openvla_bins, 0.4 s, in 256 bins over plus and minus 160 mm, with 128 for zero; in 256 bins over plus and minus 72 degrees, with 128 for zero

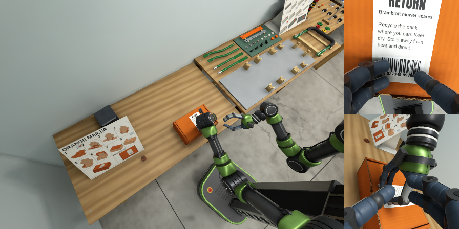R 319 46 932, -98 5 17, -10 -95 -29, 15, tips 0 -17 145, 12 15 147, -12 16 147. L 204 70 1038, -10 33 94, 83 -49 26, 30, tips 0 25 146, 12 -23 147, -12 -22 147. Base. Camera 1885, 5 -41 -91

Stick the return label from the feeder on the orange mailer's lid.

128 128 128 128 128 128 83 128 116 128 128 140 128 128 140 128 109 134 90 128 121 115 113 128 137 127 128 120 128 128 119 127 128 128 128
